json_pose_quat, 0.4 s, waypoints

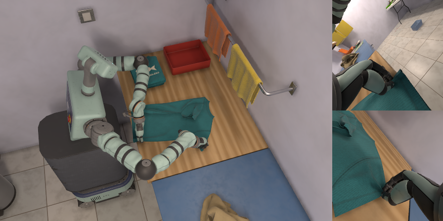R 616 -342 812, 0 0 -100, 100 6 0, 1, tips 13 35 102, 17 47 104, 3 50 104. L 310 -190 812, 0 0 -100, 11 99 0, 1, tips 13 -34 102, 18 -47 104, 4 -49 104. Base. Camera 212 -1024 2265, 17 55 -82, 96 -30 0
{"right": {"position": [0.616, -0.342, 0.812], "rotation": [0.001, 0.685, 0.729, 0.000], "gripper": 0.001, "thumb": [0.013, 0.035, 0.102], "index": [0.017, 0.047, 0.104], "middle": [0.003, 0.050, 0.104]}, "left": {"position": [0.310, -0.190, 0.812], "rotation": [0.000, 0.055, 0.998, 0.000], "gripper": 0.001, "thumb": [0.013, -0.034, 0.102], "index": [0.018, -0.047, 0.104], "middle": [0.004, -0.049, 0.104]}, "base": [0.000, 0.000, 0.000]}

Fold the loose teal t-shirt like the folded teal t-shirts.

{"right": {"position": [0.616, -0.342, 0.811], "rotation": [0.000, 0.681, 0.732, 0.000], "gripper": 0.000, "thumb": [0.014, 0.041, 0.100], "index": [0.017, 0.043, 0.102], "middle": [0.003, 0.047, 0.104]}, "left": {"position": [0.311, -0.187, 0.810], "rotation": [0.001, 0.055, 0.998, 0.002], "gripper": 0.000, "thumb": [0.014, -0.040, 0.101], "index": [0.017, -0.041, 0.102], "middle": [0.004, -0.046, 0.104]}}
